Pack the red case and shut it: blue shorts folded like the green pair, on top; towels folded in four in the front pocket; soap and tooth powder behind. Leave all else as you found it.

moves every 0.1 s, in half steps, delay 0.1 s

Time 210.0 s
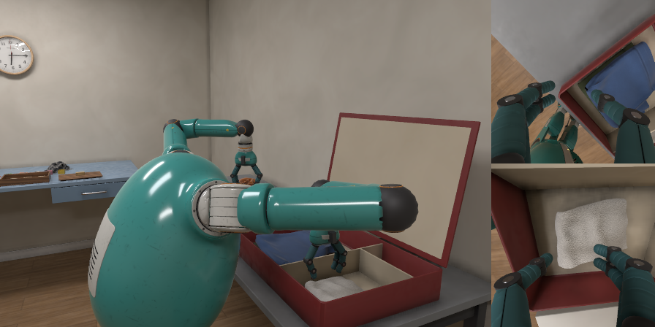C511 R560625493508600504590491542061t500460646i512539647m488539646e573558419 L502597608504600508596498471054t500536646i512465647m488465646e428542623

R518422508
R518422508e493456500
R518422508
R517420510
R516426509
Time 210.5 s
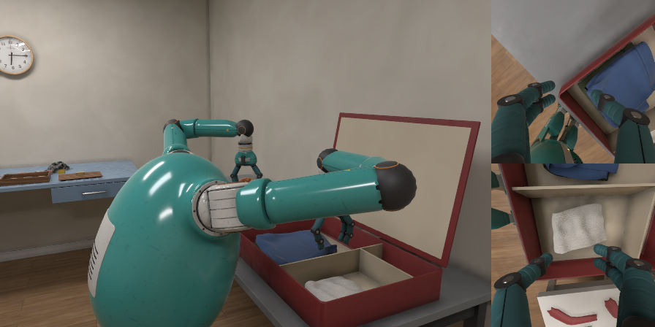C511 R565603496508600504590491542061t500460646i512539647m488539646e571547419 L502597608504600508596498471054t500536646i512465647m488465646e428542623

R510454506
hold
hold
hold
hold
R505510503498484499500t500499500i500501500
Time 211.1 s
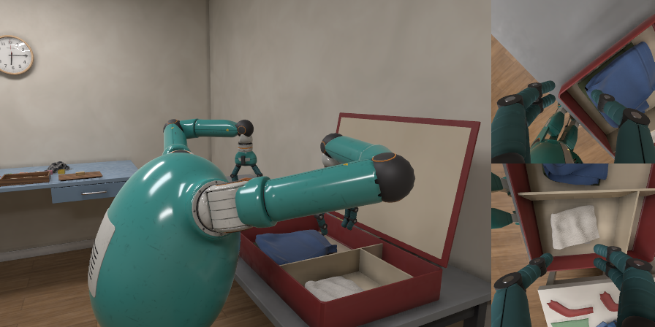C511 R566598496508600504590491542061t500460646i512539647m488539646e571545420 L502597608504600508596498471054t500536646i512465647m488465646e428542623

R509516508498470499500
R512520511497464501500
R512518511497464501500t500499500i500501500m500501500
R511520509498464499500
R511520509498462499500i500501500
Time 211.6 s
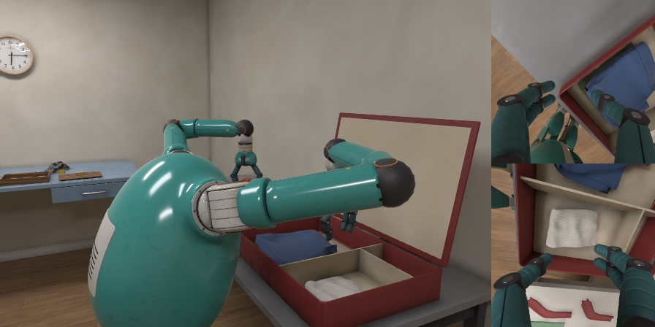C511 R569602499507600504573492568063t500459646i512539646m488540646e572549422 L503597608504600508596498471054t500536646i512465647m488465646e428542623

R510520510497462501500
R510518510498464499500t500499500i500501500m500501500e504510509
R512518511498464499500e503506506
R510520510497464501500i500501500
R510520510497464501500
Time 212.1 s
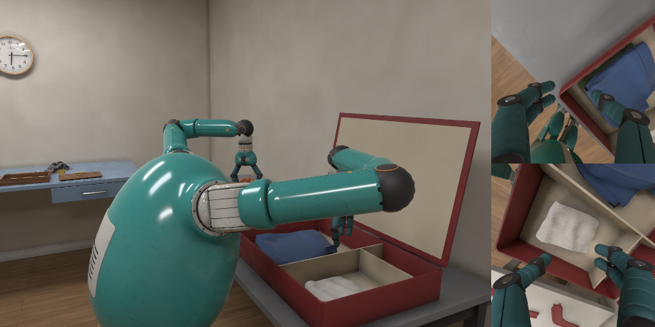C511 R572608502505600504545495589065t500458646i512540646m488540646e574552425 L502597608504600508596498471054t500536646i512465647m488465646e428542623

R511520509498464499500t500499500i500501500m500501500
R511518509498464499500
R510518510498464499500i500501500
R512520511498464499500
R513520510498464499500t500499500i500501500m500501500
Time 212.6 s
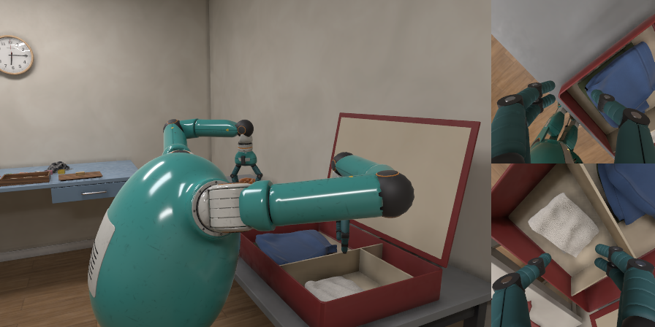C511 R575613504505600503512496599066t500458646i512541646m488541646e575556427 L502597608504600508596498471054t500536646i512465647m488465646e428542623

R510518510497464501500
R510518510497464501500i500501500
R511520509498464499500
R511520509500464500500t500499500i500501500m500501500e501506510
R510520510497464501500
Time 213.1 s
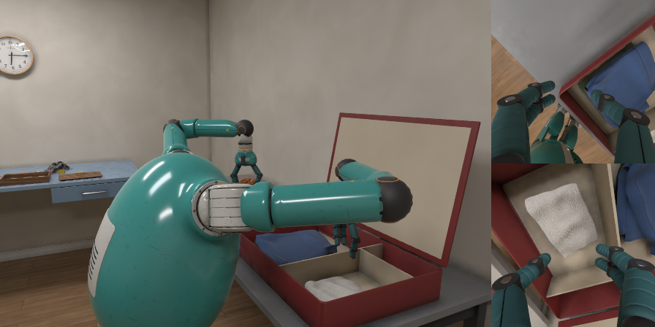C511 R578618507503600503478498598067t500457646i512542646m488542646e576559430 L502597608504600508596498471054t500536646i512465647m488465646e428542623

R510518510498462499500i500501500m500501500
R510520510498462499500
R513522510498466499500
R509534508499476502500
R506546506498486503500
